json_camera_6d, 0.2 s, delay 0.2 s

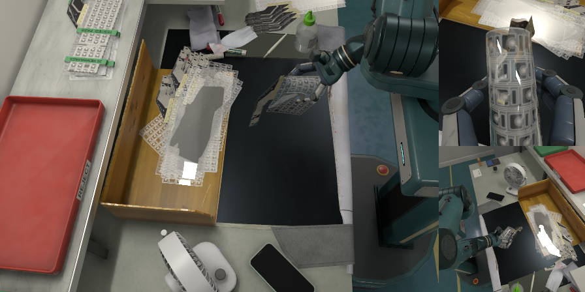R 195 -142 935, -71 45 54, -24 -88 42, 38, tips 0 -26 122, 10 26 123, -10 27 123. Camera 933, -7 -43 -90
{"arm": {"position": [0.195, -0.142, 0.935], "rotation": [-0.658, -0.165, -0.735, -0.245, -0.876, 0.415], "gripper": 0.038, "thumb": [0.000, -0.026, 0.122], "index": [0.010, 0.026, 0.123], "middle": [-0.010, 0.027, 0.123]}}

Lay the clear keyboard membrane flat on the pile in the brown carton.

{"arm": {"position": [0.169, -0.157, 0.896], "rotation": [-0.665, -0.207, -0.718, -0.219, -0.864, 0.453], "gripper": 0.034, "thumb": [0.000, -0.025, 0.121], "index": [0.010, 0.023, 0.123], "middle": [-0.010, 0.024, 0.123]}}
